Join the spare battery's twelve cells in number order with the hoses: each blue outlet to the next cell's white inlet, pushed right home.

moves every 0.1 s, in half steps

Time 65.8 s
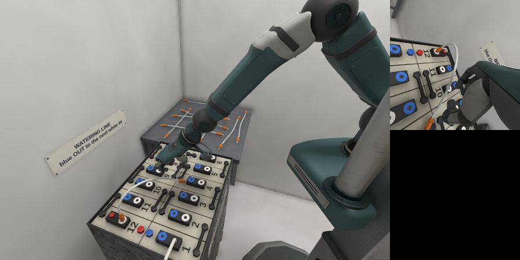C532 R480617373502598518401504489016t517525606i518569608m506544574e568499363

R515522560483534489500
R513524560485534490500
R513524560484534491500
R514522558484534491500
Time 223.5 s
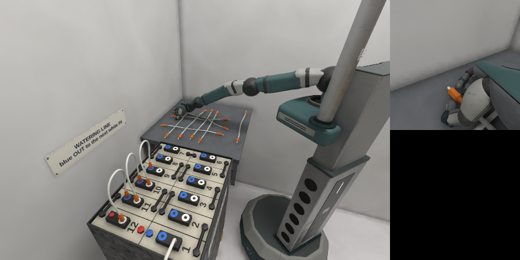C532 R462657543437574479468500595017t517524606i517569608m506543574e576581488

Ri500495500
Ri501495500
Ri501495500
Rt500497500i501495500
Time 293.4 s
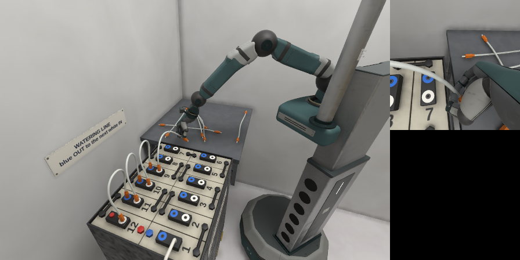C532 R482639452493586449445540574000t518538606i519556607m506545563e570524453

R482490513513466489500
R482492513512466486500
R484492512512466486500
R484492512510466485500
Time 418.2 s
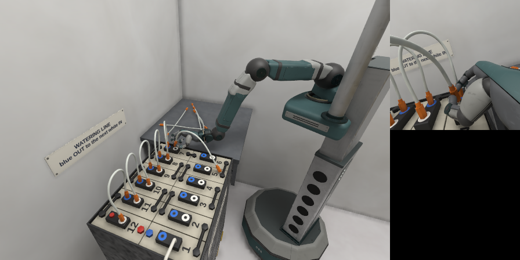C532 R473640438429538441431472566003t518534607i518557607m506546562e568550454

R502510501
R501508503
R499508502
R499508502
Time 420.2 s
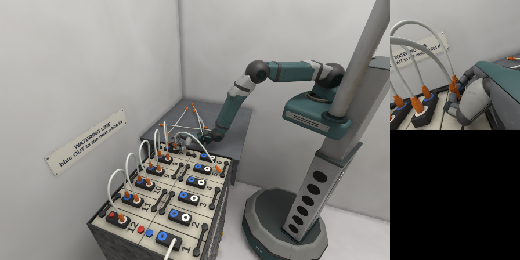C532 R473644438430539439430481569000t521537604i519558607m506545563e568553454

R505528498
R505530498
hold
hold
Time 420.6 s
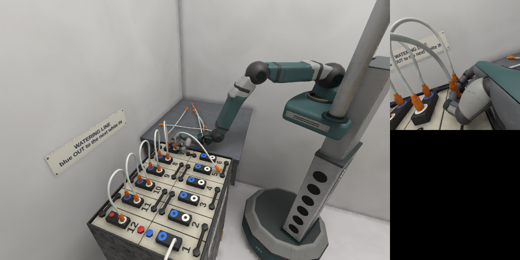C532 R473645438431539439430481568000t523538603i519559608m506545563e568554454

hold
R506518501
hold
R502510501
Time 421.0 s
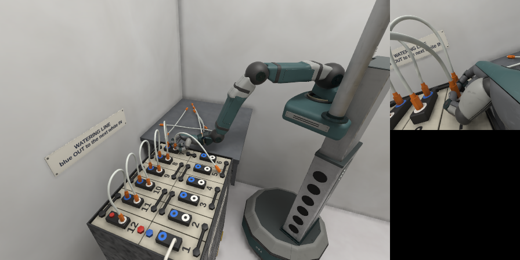C532 R473646438431539439430481568000t523538603i519559608m506545563e568554454

R500504500
R500502500
hold
hold
R500500500
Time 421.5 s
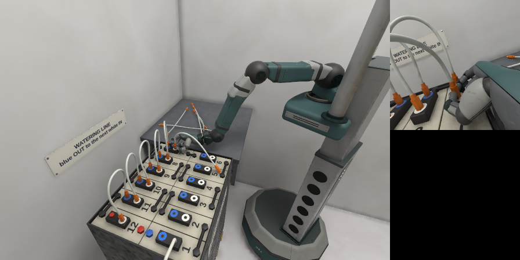C532 R473645438431539439430482569000t522538604i518559608m506545563e568553454

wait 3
Rt500514492i504483489
R500502500t500503498i501495498
R500504500t500498500i500501500
Rt500496502i500503500
R500504500t499494501i499506500m500500501
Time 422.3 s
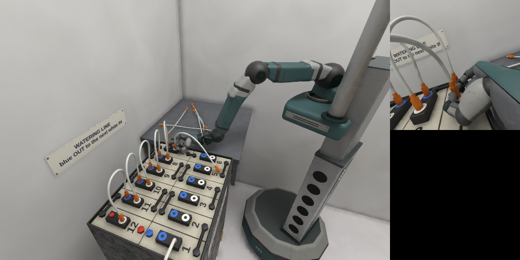C532 R473645438431539439430482569003t522536604i518561608m506545563e568553454

Rt497490501i499509499m500499505
Rt496491501m500498507
Rt496494501i500503499m500498508
Rt496496502m500500508
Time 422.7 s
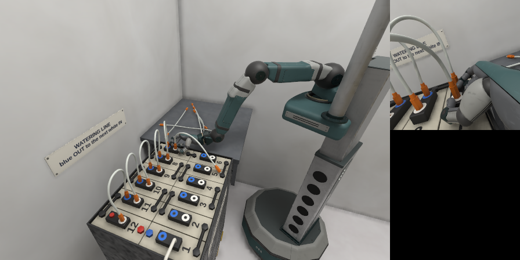C532 R473645438431539439430482569015t519526605i517569607m506543568e568553454

Ri500499500m500501507
R504502502498500499500t497498501m500502506
R519496508495502493500m500501505
R536488513487504486500m500501504
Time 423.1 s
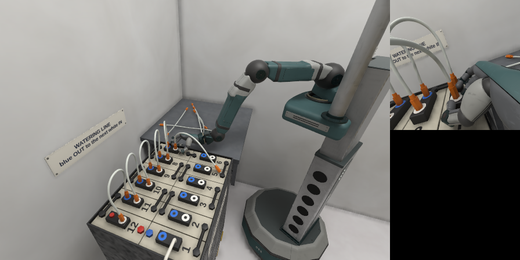C532 R475645439431540439430484569018t516524607i517569607m506544575e568551455

R559476514482506479500t499501500m500500501
R576474507479508475500t501502500m500500499
R582474496477506471500m500500498
R583478486477506471500
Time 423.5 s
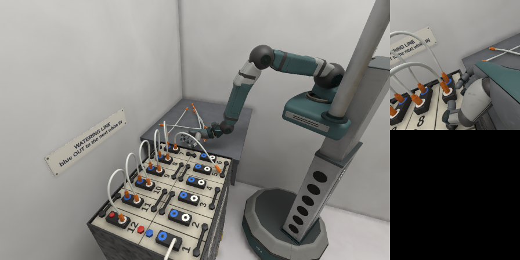C532 R489640441435542437433506574017t516525607i517569607m506544575e571536455

R585478478478506470500
R586480472479506468500
R585480464479506468500
R584480459480506469500
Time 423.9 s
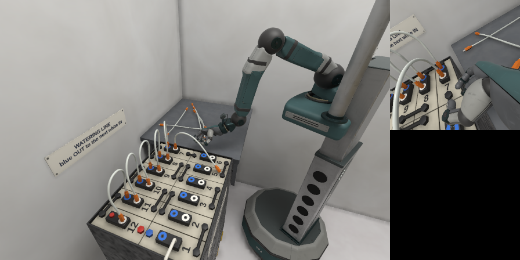C532 R506636436441545433440531574016t516525607i517568607m506544575e577521452

R582480454481504467500
R580480445482504465500
R576480436485504465500
R572480430486502463500
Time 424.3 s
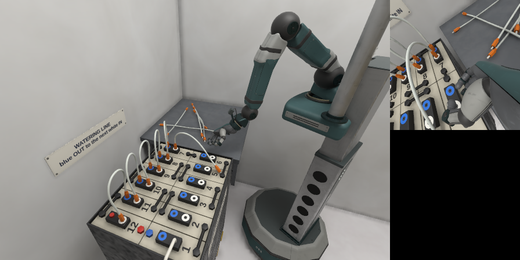C532 R523632426450549429453553570016t516525607i517568607m506544575e586508447

R569478424488502464500
R565476417491502463500
R560476410493502462500
R560476407496502461500
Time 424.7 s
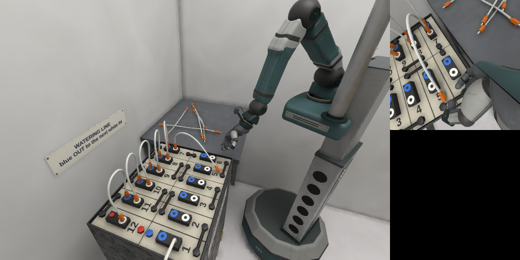C532 R536628410461556426470568567016t516525607i517568607m506544575e597499440

R558476411499502463500
R553476419503502470500
R547480439503500477500
R535486457503500486500
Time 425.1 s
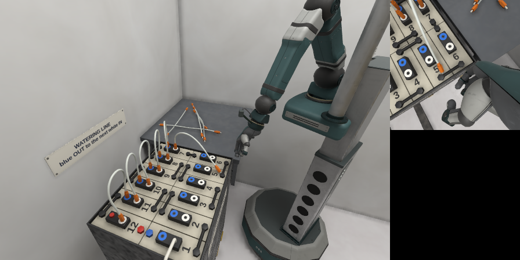C532 R547624395473563428486572568016t516525607i517568607m506544575e606494434

R521494477502500492500
hold
R502498496
hold
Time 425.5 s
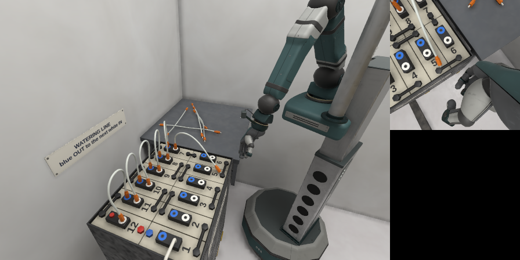C532 R549623392475565428489572569016t516525607i517568607m506544575e607493433

hold
hold
R499500497
hold
R501500498
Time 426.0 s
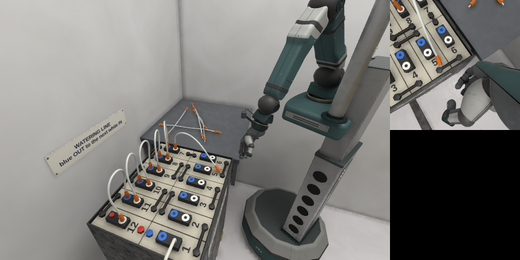C532 R550623392475565428489572568016t516525607i517568607m506544575e607493433

hold
hold
R495502502503492504500
R488504505504484505500
R485506508508474507500
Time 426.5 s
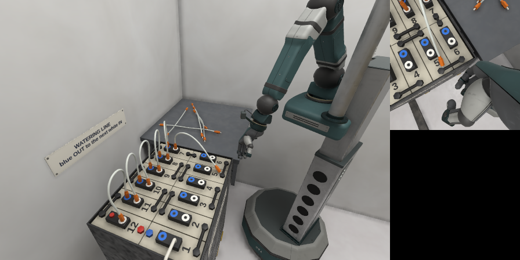C532 R548624392479566428482570569016t516525607i517568607m506544575e607494433

R485506508509468509500
R483506507510466510500
R481506506510464510500
R481504506510464510500
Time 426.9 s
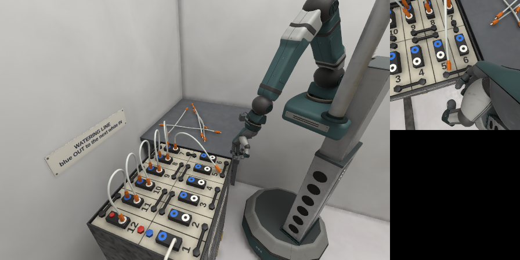C532 R545625394492570429460563567016t516525607i517568607m506544575e604495434

R481504506512464511500
R481506506513464509500
R481506506513466509500
R481504506510466510500
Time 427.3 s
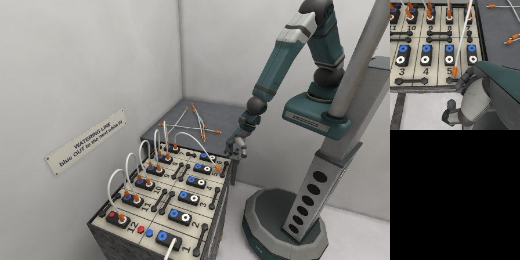C532 R542627395505576435440554559016t516525607i517568607m506544575e601497434

R482504504512466511500
R484504505513464509500
R484504505513466509500
R482504504512466511500
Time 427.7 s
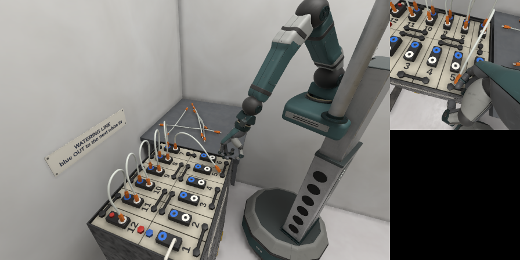C532 R538628396514582445423544546016t516525607i517568607m506544575e599499435

R485504503513466509500
R485504503513464509500
R483504502513466509500
R483504502513466509500
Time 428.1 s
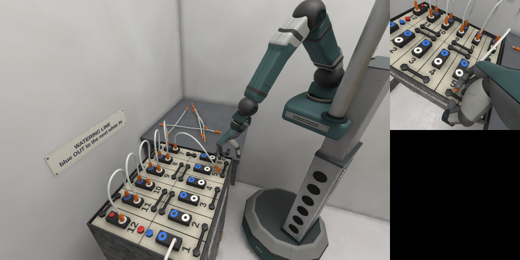C532 R535629397521588457411535529016t516525607i517568607m506544575e597500435

R485504503513466509500
R486506504513464509500
R485506503513464509500
R486504501513466509500
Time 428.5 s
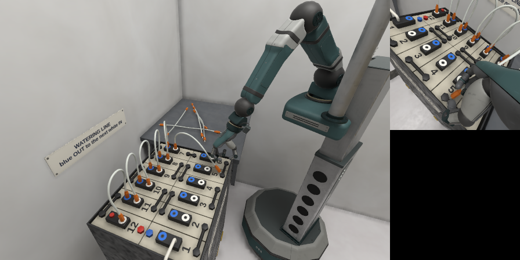C532 R532630398524593472404527509016t516525607i517568607m506544575e595502435

R486504501513466509500
R487504502515466510500
R486506504515466510500
R487506502515466510500
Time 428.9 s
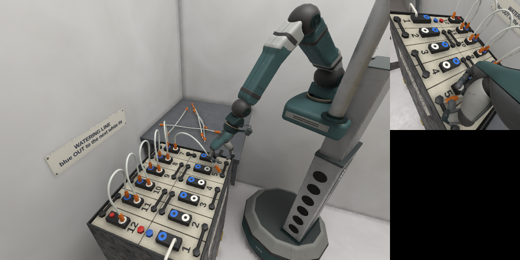C532 R529631399522597488403521487016t516525607i517568607m506544575e594504434

R487506502515466510500
R489506503515466510500
R489506503515466510500
R489508503515466510500
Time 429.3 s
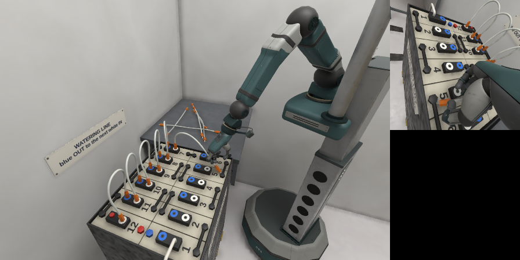C532 R527633400516599503408516465016t516525607i517568607m506544575e592506434

R489508503515466510500
R491506504515466510500
R491506504515466510500
R491508504515468510500
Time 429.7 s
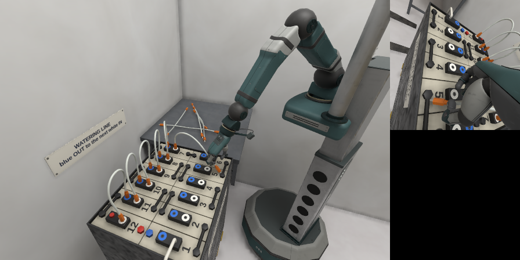C532 R524634402507598517417515446016t516525607i517568607m506544575e591507433

R493510505515468510500
R495510504514470508500
R495508504512476507500
R495506504508482507500
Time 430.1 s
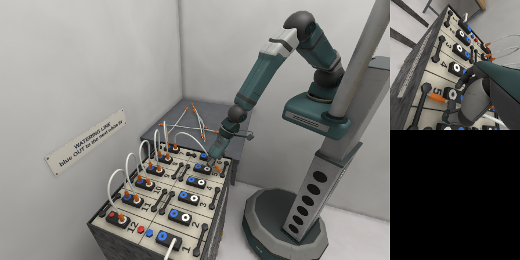C532 R522636403497596526429516432016t516525607i517568607m506544575e590509433

R498504504506488506500
R501504503
hold
hold
hold
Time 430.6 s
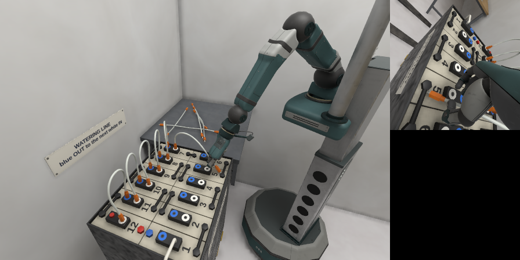C532 R522637403494596528431516430016t516525607i517568607m506544575e590509433

R509514496500498500500
R515530492
R518542492500498500500
R516542495500498500500
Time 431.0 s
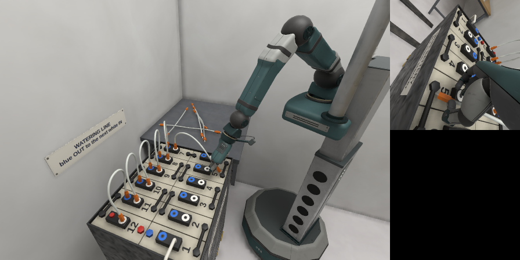C532 R525643402494596528432516429016t516525607i517568607m506544575e589512431

R508538502
R501532507
R495522509500502500500
R495514509
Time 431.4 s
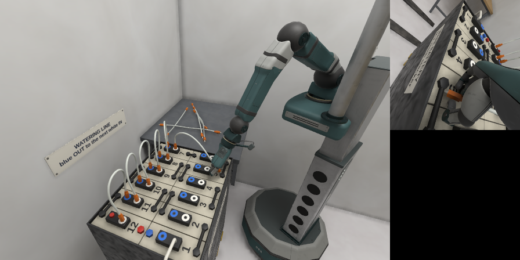C532 R525649403494596528432517429016t516525607i517568607m506544575e586517430

hold
hold
hold
hold
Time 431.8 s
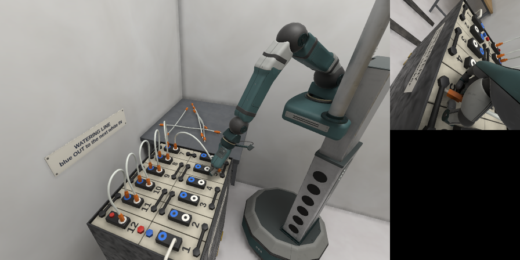C532 R525650404494596528432517429016t516525607i517568607m506544575e585517430

R499500502
R500500504499502502500
hold
hold
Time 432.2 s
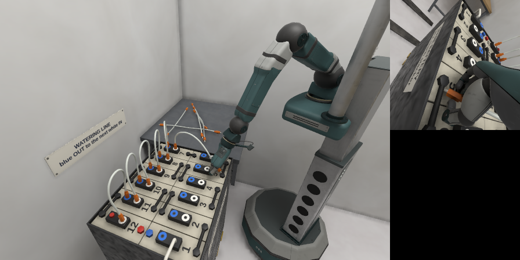C532 R525650404494596527431516429016t516525607i517568607m506544575e585517431

hold
Rt501504499i500496500
Ri500495500
Rt501504500
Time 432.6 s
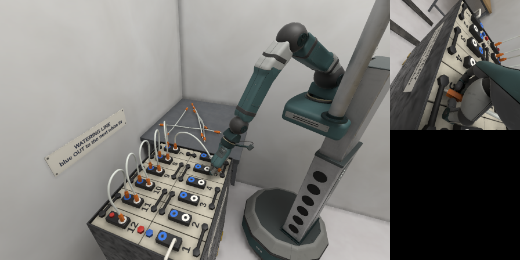C532 R525650404494596527431516429012t517528606i517565608m506544575e585517431

Ri501495500
Rt500502500i500495500
Rt500501500
Rt500497500i501495500
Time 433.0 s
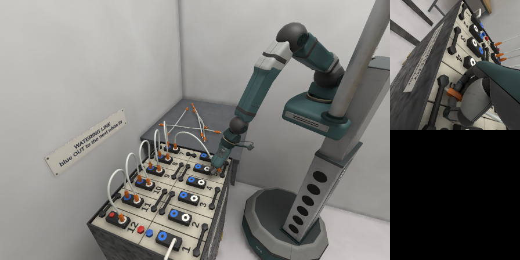C532 R525650404494596527431516429008t517530607i518560608m506544575e585517431

Ri501495500
Ri501495500
Ri500495500
Ri500495500
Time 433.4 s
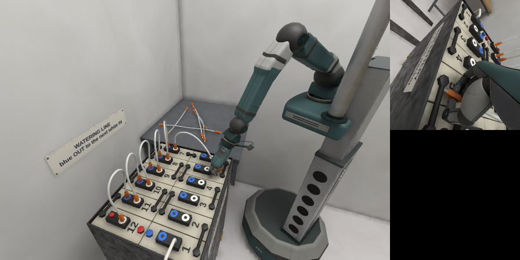C532 R525650404494596527431516429008t517527607i519555608m506544575e585517431

Rt500504498i500497498
Rt501516494i502489492m500500497
Rt503525488i505482484
Rt503526486i505478482m500500497
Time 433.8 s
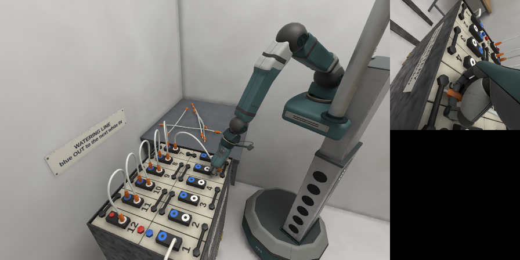C532 R525650404494596527431516429003t517532606i520554608m506545572e585517431

R503494499t503525484i505475479m500500497
R503490499t504525484m500500497
R501486498i506474478m500500497
R503484499i507474477m500500497
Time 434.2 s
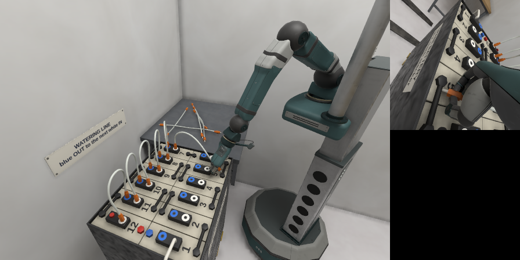C532 R525648404494596527431516429001t517534607i519555609m506545568e586516431

R500488500
R500494500m500500497
hold
hold
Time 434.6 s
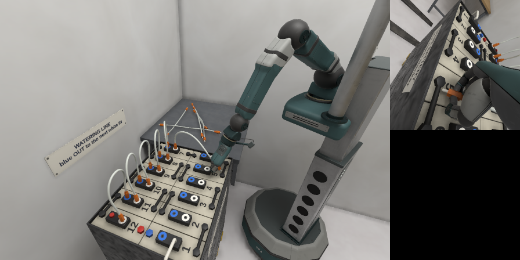C532 R525647404494596527431516429001t517534607i518555609m506545565e587515431

R502484501502494505500m500500497
R501466503502488513500
R498448508505482521500
R494440515505480528500
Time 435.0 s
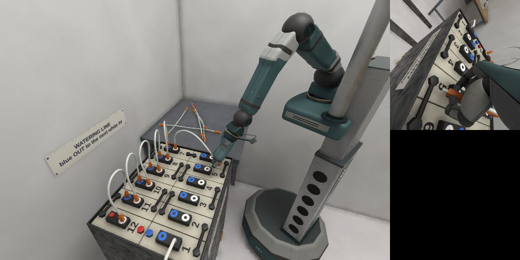C532 R524639405481594528437510423001t517534606i519555609m506545563e589510432

R489440524508478532500
R483444532510480533500
R475452541511484533500
R469464549513486534500
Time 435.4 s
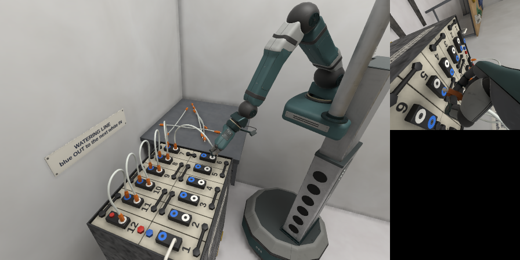C532 R519628412456585530446502416001t517534606i519555609m506545563e594503437

R463480555515488535500
R461494556515490535500
R463516555518492535500
R469534549518492535500
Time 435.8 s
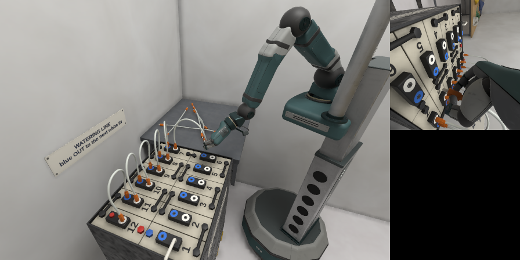C532 R511627423435567535452499412001t517534606i519555609m506545563e590506441

R479544534516492529500
R489544521514494524500
R496534512511494517500
R499526506507496513500
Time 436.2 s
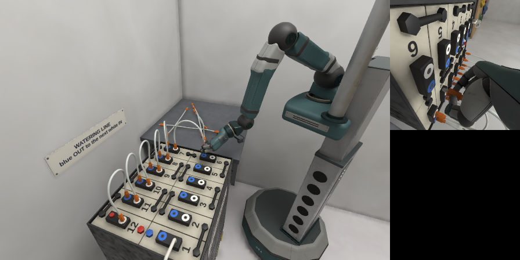C532 R508635427424553537456500410001t517534606i519555609m506545563e582517441

R499514502
hold
hold
hold
R500506500503498504500
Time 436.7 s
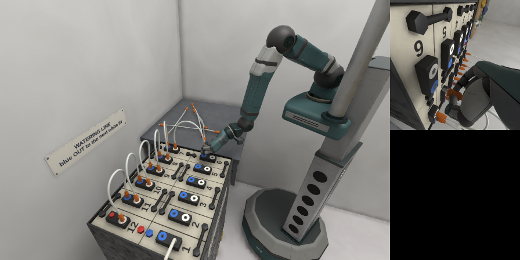C532 R508636427423551537456500410001t517534606i519555609m506545563e580520440

R500514500505496507500
R500516500505496507500
R500512500504498505500t503522485
R500508500
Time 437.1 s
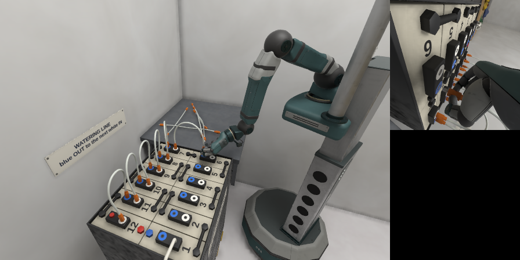C532 R508638427420547537458501409001t517534606i519555609m506545563e579523440

R500508500
R500508500
R500508500
R500508500
